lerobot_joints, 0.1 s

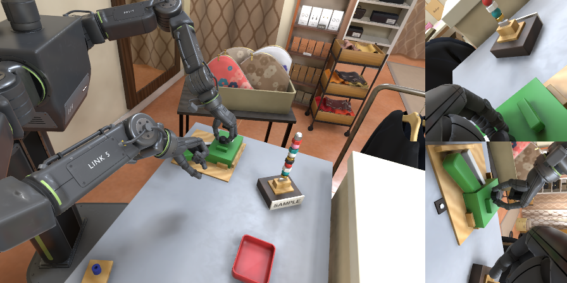R joints 91 78 -98 138 45 -46 -2, 472 -223 128, 60 -27 -76, 41 91 0, 12, tips 13 22 104, 13 56 105, 5 37 63, -8 34 55, -18 32 50. L joints 106 18 -121 98 63 -46 76, 553 -8 58, -2 0 -100, -94 35 2, 17, tips 13 -24 104, 20 -54 105, 6 -55 105, -8 -34 49, -18 -34 44. Torso joints 657. Base. Camera 439 -676 585, 9 77 -63, 100 -6 8
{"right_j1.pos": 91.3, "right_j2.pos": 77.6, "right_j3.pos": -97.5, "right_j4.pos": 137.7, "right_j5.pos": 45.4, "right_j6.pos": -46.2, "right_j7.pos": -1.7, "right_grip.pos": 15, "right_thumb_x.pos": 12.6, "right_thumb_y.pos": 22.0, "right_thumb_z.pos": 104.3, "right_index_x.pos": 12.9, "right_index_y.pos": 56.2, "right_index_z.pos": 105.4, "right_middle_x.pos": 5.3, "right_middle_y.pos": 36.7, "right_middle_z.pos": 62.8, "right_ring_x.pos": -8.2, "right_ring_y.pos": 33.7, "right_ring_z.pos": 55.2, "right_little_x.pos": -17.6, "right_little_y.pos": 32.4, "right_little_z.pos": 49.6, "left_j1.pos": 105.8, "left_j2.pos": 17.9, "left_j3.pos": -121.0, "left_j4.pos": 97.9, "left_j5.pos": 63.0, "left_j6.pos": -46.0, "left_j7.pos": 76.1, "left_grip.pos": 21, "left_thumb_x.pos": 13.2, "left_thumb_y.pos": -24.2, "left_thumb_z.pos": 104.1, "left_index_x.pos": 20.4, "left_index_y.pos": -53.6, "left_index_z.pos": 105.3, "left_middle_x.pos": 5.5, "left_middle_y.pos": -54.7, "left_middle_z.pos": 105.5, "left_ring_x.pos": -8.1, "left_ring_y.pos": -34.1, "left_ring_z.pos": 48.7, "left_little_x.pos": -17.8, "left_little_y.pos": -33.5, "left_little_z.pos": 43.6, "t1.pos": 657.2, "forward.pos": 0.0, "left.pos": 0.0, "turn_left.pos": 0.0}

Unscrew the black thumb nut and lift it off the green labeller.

{"right_j1.pos": 91.4, "right_j2.pos": 77.5, "right_j3.pos": -97.5, "right_j4.pos": 137.6, "right_j5.pos": 45.5, "right_j6.pos": -46.3, "right_j7.pos": -1.8, "right_grip.pos": 15, "right_thumb_x.pos": 12.5, "right_thumb_y.pos": 22.4, "right_thumb_z.pos": 104.4, "right_index_x.pos": 12.7, "right_index_y.pos": 56.8, "right_index_z.pos": 105.2, "right_middle_x.pos": 5.5, "right_middle_y.pos": 36.7, "right_middle_z.pos": 62.3, "right_ring_x.pos": -8.7, "right_ring_y.pos": 33.9, "right_ring_z.pos": 55.6, "right_little_x.pos": -17.3, "right_little_y.pos": 32.5, "right_little_z.pos": 49.6, "left_j1.pos": 104.3, "left_j2.pos": 9.5, "left_j3.pos": -118.5, "left_j4.pos": 93.7, "left_j5.pos": 64.4, "left_j6.pos": -69.6, "left_j7.pos": 107.2, "left_grip.pos": 3, "left_thumb_x.pos": 14.5, "left_thumb_y.pos": -41.8, "left_thumb_z.pos": 98.1, "left_index_x.pos": 18.9, "left_index_y.pos": -44.6, "left_index_z.pos": 102.6, "left_middle_x.pos": 4.5, "left_middle_y.pos": -44.2, "left_middle_z.pos": 101.6, "left_ring_x.pos": -8.1, "left_ring_y.pos": -34.7, "left_ring_z.pos": 48.0, "left_little_x.pos": -17.5, "left_little_y.pos": -33.6, "left_little_z.pos": 43.3, "t1.pos": 656.7, "forward.pos": -0.1, "left.pos": 0.1, "turn_left.pos": 0.0}
